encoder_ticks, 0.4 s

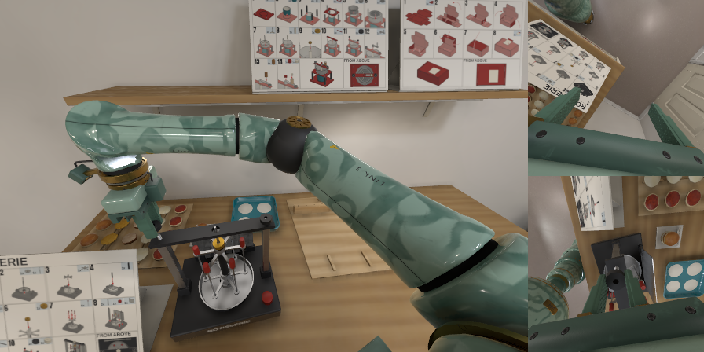R joints 102 -3 -87 71 138 -117 -143, 441 73 1244, 0 0 -100, 97 -23 0, 28. L joints 118 58 -93 41 145 -148 43, 449 601 1352, 0 0 -100, -1 100 0, 110. Torso joints 487. Base. Head -25 34. Camera 107 -37 1545, 76 -35 -55, -42 -91 0
3204,2015,1054,2859,3613,722,418,28,3392,2704,985,2517,3695,362,2534,110,487,0,0,2048,1767,2429

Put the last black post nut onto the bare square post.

3170,2020,1049,2872,3568,744,412,18,3392,2704,985,2516,3695,362,2534,110,487,0,0,2048,1766,2430
